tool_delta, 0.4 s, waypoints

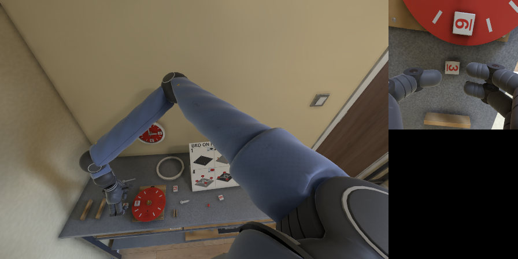R -383 798 339, 0 100 0, 15 0 -99, 32, tips 0 -28 159, 15 27 160, -15 27 160. Base. Camera 837, 0 63 77, 100 0 0

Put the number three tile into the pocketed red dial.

R500499530500500499500t500500500i500500500m500500500 B500500500
